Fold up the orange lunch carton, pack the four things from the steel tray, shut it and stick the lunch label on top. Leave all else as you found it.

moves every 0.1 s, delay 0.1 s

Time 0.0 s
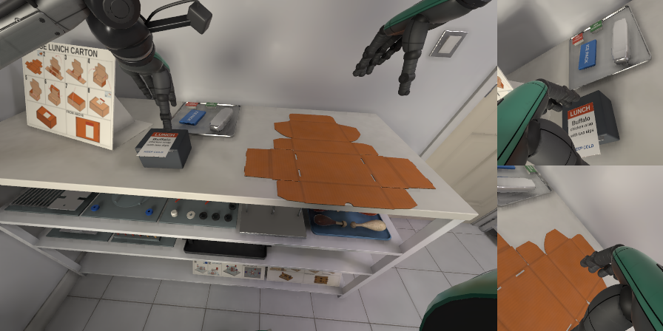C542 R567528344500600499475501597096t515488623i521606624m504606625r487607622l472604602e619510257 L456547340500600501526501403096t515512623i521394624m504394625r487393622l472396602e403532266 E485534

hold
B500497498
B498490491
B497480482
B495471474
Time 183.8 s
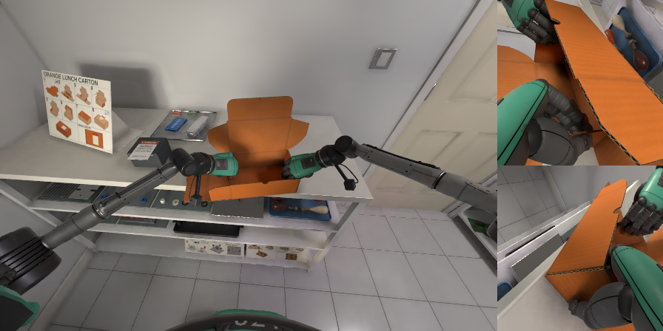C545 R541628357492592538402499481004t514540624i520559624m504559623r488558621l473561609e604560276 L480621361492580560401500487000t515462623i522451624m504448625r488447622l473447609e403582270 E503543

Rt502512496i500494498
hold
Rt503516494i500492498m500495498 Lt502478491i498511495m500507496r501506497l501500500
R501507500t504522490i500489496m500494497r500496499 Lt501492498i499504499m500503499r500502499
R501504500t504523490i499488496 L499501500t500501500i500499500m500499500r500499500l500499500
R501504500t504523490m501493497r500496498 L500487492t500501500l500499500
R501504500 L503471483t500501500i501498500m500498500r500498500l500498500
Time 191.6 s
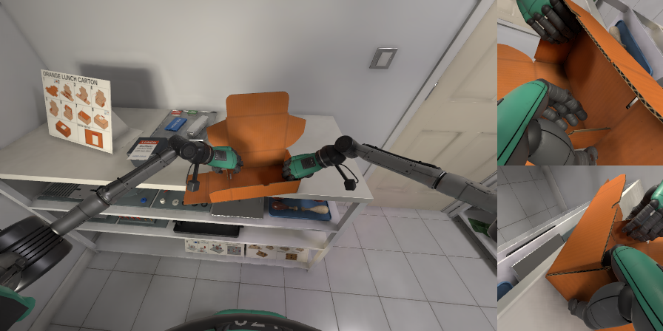C545 R541628356492592538402500481005t515540624i520560625m505560624r488560622l472565609e604559275 L479619361494589545401500486035t515478624i521428626m504428625r488427621l472425609e406580274 E503543

Lt500496500i500507500
Lt500496500i500507499m500505500r500505500l500505500
Lt500496500i500507499m500505500r500505500l500505500
Li500506500m500505500r500505500l500505500
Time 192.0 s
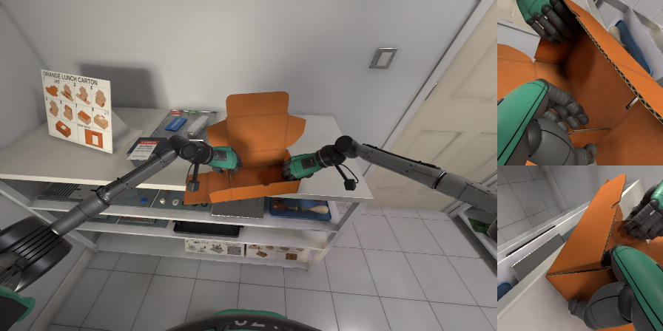C545 R541628356492592538402500481005t515540624i520560625m505560624r488560622l472565609e604559275 L479619361494589545401500486023t515474624i521437625m504434625r488433621l472432609e406580274 E503543

Lt500496500m500505500r500505500l501505500
Lt500496500i500504500m500505500r500505500l501505500
Lt500496500i500506500m500505500r500505500l500505500
Lt500496500m500505500r500505500l500504500
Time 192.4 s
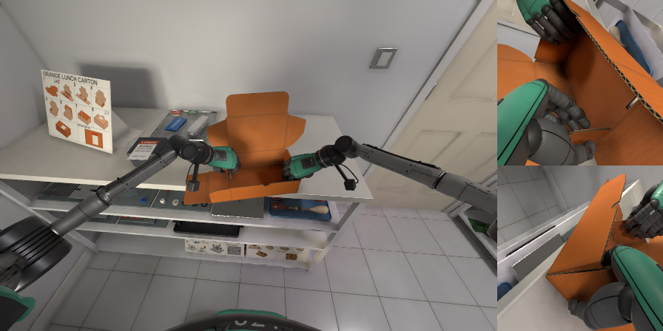C545 R541628356492592538402500481005t515540624i520560625m505560624r488560622l472565609e604559275 L479619361494589545401500486013t515469624i521442625m504440625r488440621l473439609e406580274 E503543

Lt500496500i500506500m500505500r500505500l500505500
Lt500496500m500505500r500505500l500505500
Lt500496500m500505500r500505500l500505500
Lt500495500r500502500
